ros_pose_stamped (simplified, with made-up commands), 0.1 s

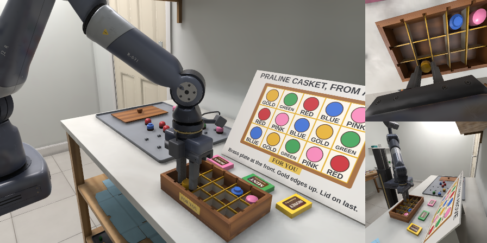R 382 -382 53, 0 0 -100, 0 -100 0, 27. Base. Camera 9 -754 393, 65 68 -34, 72 -69 1
pose: {position: {x: 0.3817, y: -0.3816, z: 0.0531}, orientation: {x: 1.000, y: 0.001, z: 0.001, w: 0.001}}
gripper: {position: 0.0269}
base: {forward: 0.0000, left: 0.0000, turn_left: 0.000}

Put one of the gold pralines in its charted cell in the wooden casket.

pose: {position: {x: 0.3815, y: -0.3811, z: 0.0455}, orientation: {x: 1.000, y: 0.001, z: 0.003, w: 0.005}}
gripper: {position: 0.0419}
base: {forward: 0.0001, left: 0.0002, turn_left: 0.000}
